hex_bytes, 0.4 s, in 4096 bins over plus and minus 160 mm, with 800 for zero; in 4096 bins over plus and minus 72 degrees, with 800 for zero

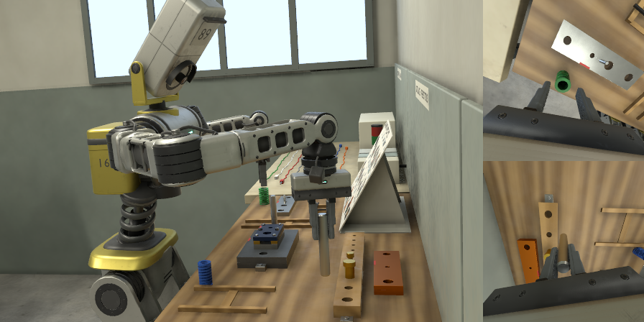R 139 345 1162, 0 100 -1, -100 0 -4, 19. L 46 404 2019, 0 100 0, 5 0 -100, 50. Base. Camera 485, -1 16 99, 100 7 0

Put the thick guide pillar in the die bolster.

325A007FB805800595FF38008008008008008008BE800800800
